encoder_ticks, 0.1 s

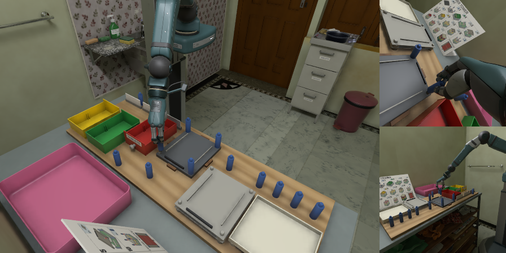R joints 62 53 85 5 0, 392 -586 955, 0 0 -100, 48 -88 0, 12, tips 16 32 124, 25 58 125, 7 61 126. Torso joints 739. Base. Camera 825 -1010 1486, -46 63 -63, 80 60 2
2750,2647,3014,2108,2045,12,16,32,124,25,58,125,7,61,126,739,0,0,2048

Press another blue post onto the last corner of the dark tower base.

2755,2653,3013,2103,2047,0,18,58,113,22,46,120,6,47,119,739,0,0,2048
